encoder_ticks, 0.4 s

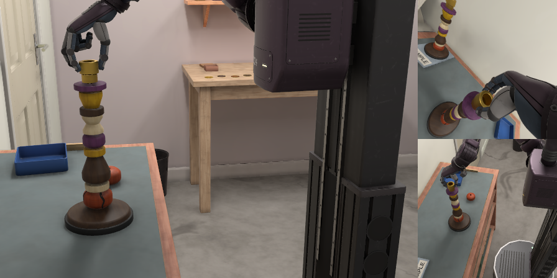R joints 132 15 -119 113 -96 61 -84, 471 29 1195, -1 0 -100, 100 5 -1, 28, tips 13 19 104, 20 60 105, 5 60 105, -8 34 53, -18 33 48. Torso joints 770. Base. Camera 477 1033 1359, -22 -93 -30, -97 23 0
3551,2219,695,3335,951,2743,1088,28,13,19,104,20,60,105,5,60,105,-8,34,53,-18,33,48,770,0,0,2048

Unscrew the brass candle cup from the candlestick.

3437,2377,777,3296,1096,2546,362,14,14,40,98,19,48,102,5,48,101,-8,34,51,-17,33,46,770,0,0,2048
